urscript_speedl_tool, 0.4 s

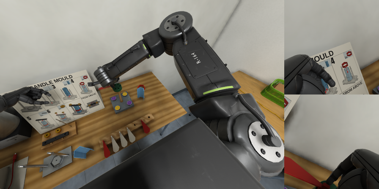R -178 434 393, -3 100 8, -14 -9 99, 5, tips 13 27 105, 13 52 106, 6 37 62, -8 34 55, -17 33 50. L -437 362 242, 54 82 21, 26 7 -96, 16, tips 13 -19 105, 13 -60 106, 5 -36 62, -9 -33 56, -18 -33 50. Base. Head -27 54. Camera 655, 0 81 59, 100 0 0

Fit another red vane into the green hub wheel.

speedl(in_tool([-0.026, -0.028, -0.039, -0.01, -0.02, -0.12]), a=5) # right
rq_move(229) # right
set_thumb([0.000, -0.003, 0.000]) # right
set_index([0.000, 0.004, 0.000]) # right
set_middle([0.000, 0.000, 0.000]) # right
set_ring([0.000, 0.000, 0.000]) # right
set_little([0.000, 0.000, 0.000]) # right
speedl(in_tool([0.000, 0.000, 0.000, 0.00, 0.00, 0.00]), a=5) # left
rq_move(204) # left
set_thumb([0.000, 0.000, 0.000]) # left
set_index([0.000, 0.000, 0.000]) # left
set_middle([0.000, 0.000, 0.000]) # left
set_ring([0.000, 0.000, 0.000]) # left
set_little([0.000, 0.000, 0.000]) # left
set_base([0.000, 0.000, 0.000])
set_head([0.00, 0.00])
